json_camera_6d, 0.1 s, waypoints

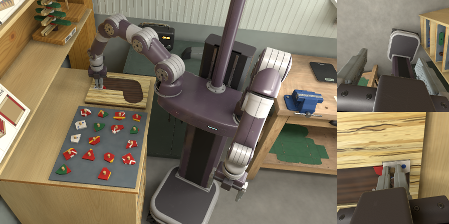R -399 -157 1622, -8 69 72, -100 -3 -8, 11. L 197 277 995, -7 69 72, -89 -37 27, 94. Base. Camera 1127, 7 -69 -72
{"right": {"position": [-0.399, -0.157, 1.622], "rotation": [0.028, 0.722, -0.691, -0.996, -0.034, -0.076], "gripper": 0.011}, "left": {"position": [0.197, 0.277, 0.995], "rotation": [-0.451, 0.620, -0.642, -0.889, -0.372, 0.266], "gripper": 0.094}, "base": [0.000, 0.000, 0.000]}

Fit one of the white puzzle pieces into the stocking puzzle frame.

{"right": {"position": [-0.398, -0.155, 1.622], "rotation": [0.029, 0.721, -0.692, -0.997, -0.033, -0.076], "gripper": 0.000}, "left": {"position": [0.197, 0.278, 0.995], "rotation": [-0.452, 0.620, -0.642, -0.889, -0.372, 0.266], "gripper": 0.094}, "base": [0.000, 0.000, 0.000]}
